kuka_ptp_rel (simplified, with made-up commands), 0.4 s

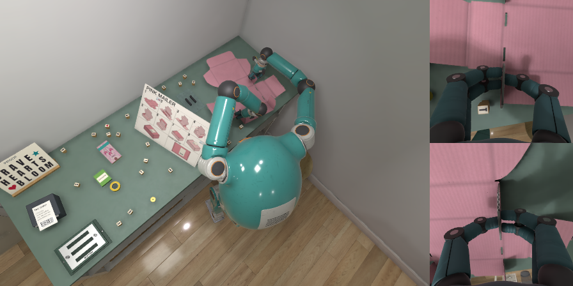R joints 91 60 -61 68 84 -87 107, 629 -311 849, 5 0 -100, 18 -98 1, 0, tips 0 -9 129, 12 5 130, -12 5 129. L joints 148 8 -114 102 -90 58 42, 409 -112 850, 45 8 -89, 18 -98 0, 0, tips 0 10 129, 12 -5 130, -12 -5 130. Torso joints 413. Base. Camera -203 461 2133, 34 -25 -91, -35 -93 12

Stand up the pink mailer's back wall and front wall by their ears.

R: PTP_REL {A1 -4.34, A2 7.32, A3 1.20, A4 13.44, A5 -2.38, A6 8.84, A7 6.24}
L: PTP_REL {A1 -4.38, A2 4.90, A3 2.30, A4 -3.77, A5 6.94, A6 -0.49, A7 -11.96}
